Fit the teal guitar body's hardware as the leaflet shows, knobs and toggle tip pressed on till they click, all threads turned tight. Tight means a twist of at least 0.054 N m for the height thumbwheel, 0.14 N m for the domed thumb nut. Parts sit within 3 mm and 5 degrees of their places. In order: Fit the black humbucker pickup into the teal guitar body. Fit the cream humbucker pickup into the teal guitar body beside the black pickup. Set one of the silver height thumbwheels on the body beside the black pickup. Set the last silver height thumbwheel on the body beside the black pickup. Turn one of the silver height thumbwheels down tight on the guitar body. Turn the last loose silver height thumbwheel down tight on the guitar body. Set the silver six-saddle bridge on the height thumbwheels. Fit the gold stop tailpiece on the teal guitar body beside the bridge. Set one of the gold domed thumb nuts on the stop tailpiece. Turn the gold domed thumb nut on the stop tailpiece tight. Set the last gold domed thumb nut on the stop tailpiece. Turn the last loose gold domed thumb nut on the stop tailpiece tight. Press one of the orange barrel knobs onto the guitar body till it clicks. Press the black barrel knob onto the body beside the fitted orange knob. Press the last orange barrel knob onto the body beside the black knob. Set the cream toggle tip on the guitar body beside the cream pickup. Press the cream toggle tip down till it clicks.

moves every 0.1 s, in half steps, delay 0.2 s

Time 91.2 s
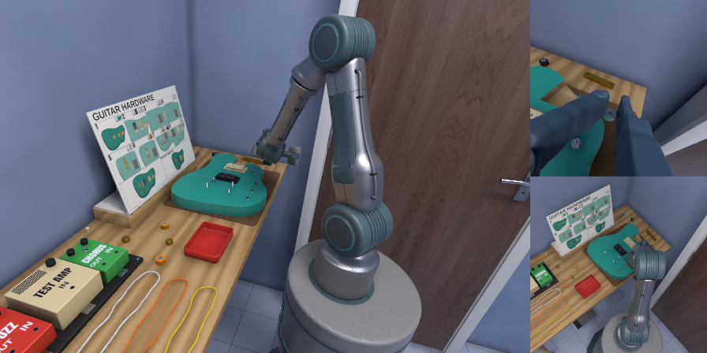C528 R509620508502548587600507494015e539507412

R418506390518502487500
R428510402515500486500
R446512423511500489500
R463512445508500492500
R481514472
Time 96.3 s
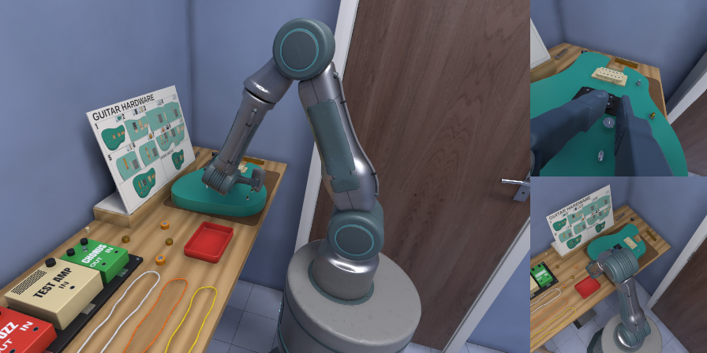C528 R483622472509546588598513483016e521510398

R500510492455546558500
R499506492454552552500
R500504493454556548500
R499502490455560542500
R501504489454564537500
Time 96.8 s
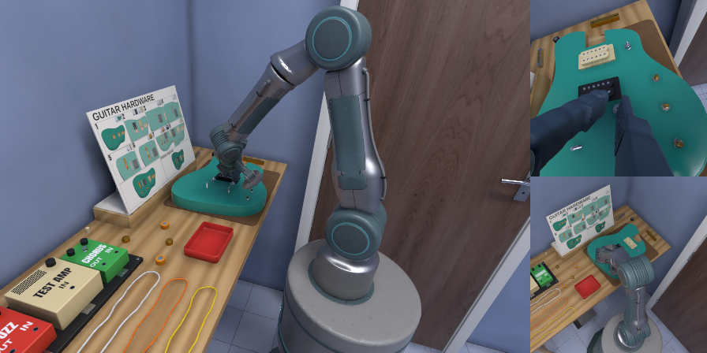C528 R483625470507579561568541439016e535504398

R500502489452566533500
R499502489455568526500
R498500487458564519500
R499500488463556513500
R502500490472542509500
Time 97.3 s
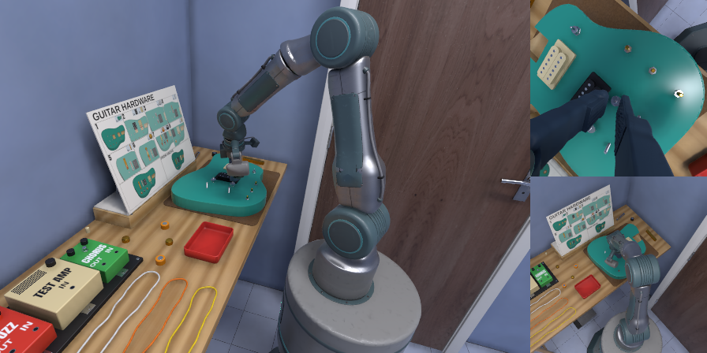C528 R483626468502597523511523403016e538505404

R501500492480530504500
R501504494488516502500
R501510496
R501508498500500500500
hold
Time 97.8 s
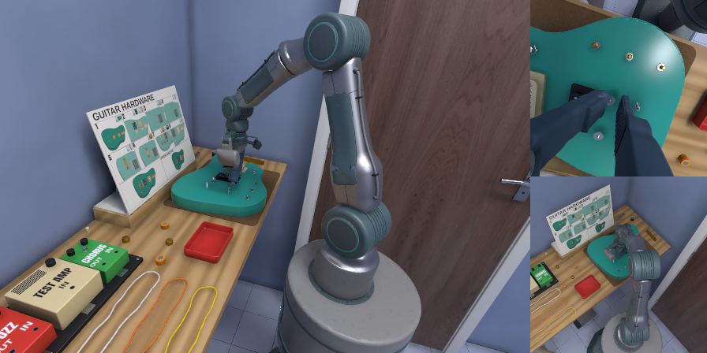C528 R482627467500600500476500403016e536507410

hold
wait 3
R501496496
hold
hold
hold
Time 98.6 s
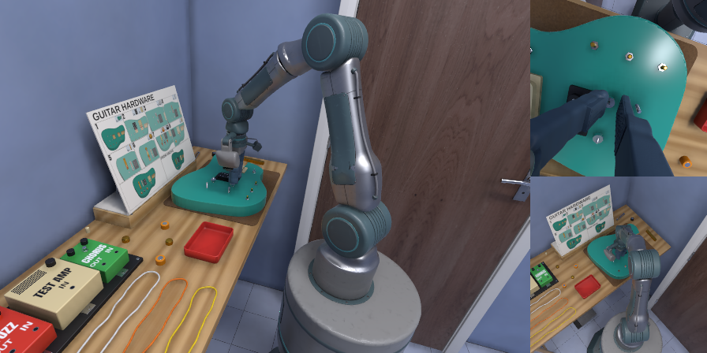C528 R482628467500600500476500403016e536507411

R506508500
R510518499
R512524499
R510520498
R507512502
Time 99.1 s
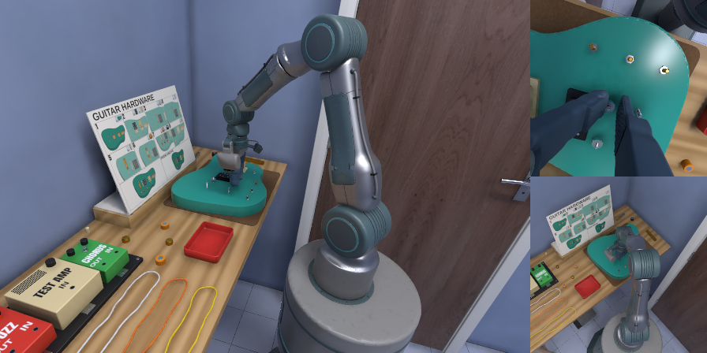C528 R483630467500600500476500403016e536507411

R502502508
R488498509
R474496511
R464496513
R466496511
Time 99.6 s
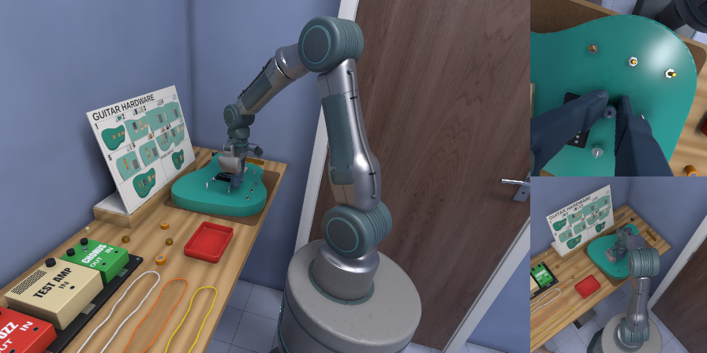C528 R482633468500600499476499403016e533509414

R478496503
R496498493
R527498485
R549498481
R543496491
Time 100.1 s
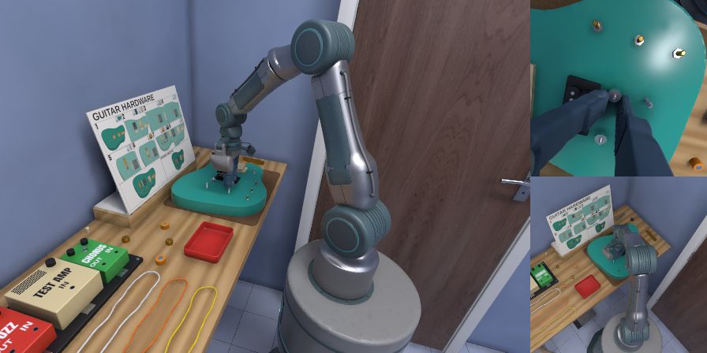C528 R478633468500600500476500403016e531510415

R517496504
R488498511
R474498511
R466498511
R466498511
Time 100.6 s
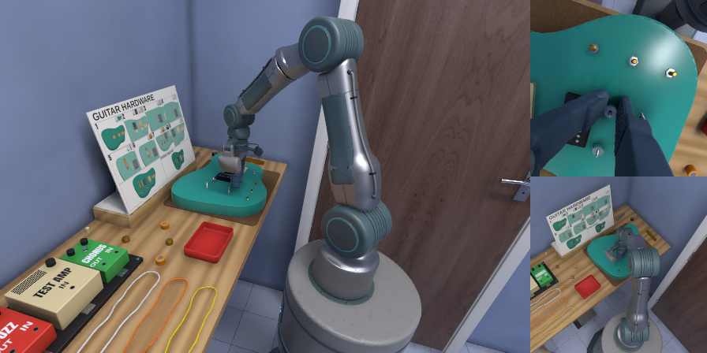C528 R483633468500600499476499403016e534508413

R476496504
R496496493
R527496485
R549498481
R541496492
